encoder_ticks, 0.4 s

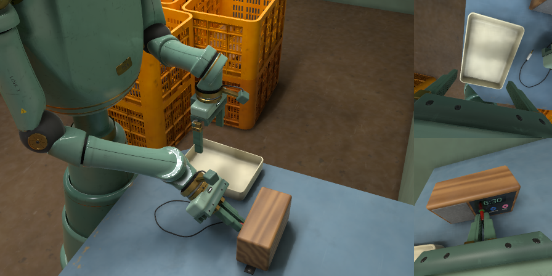R joints 11 5 -34 68 133 35 51, 509 -117 40, 82 4 -57, 5 -100 1, 7. L joints 10 -4 -30 98 52 -136 82, 343 61 117, 0 0 -100, 0 -100 0, 110. Torso joints 495. Camera 776 -780 892, -36 68 -64, 89 46 -1
2173,2108,1664,2822,3556,2450,2628,7,2157,2005,1702,3162,2634,506,2976,110,495

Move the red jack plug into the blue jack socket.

2152,2114,1664,2848,3549,2458,2626,0,2156,2005,1702,3164,2634,505,2977,110,495
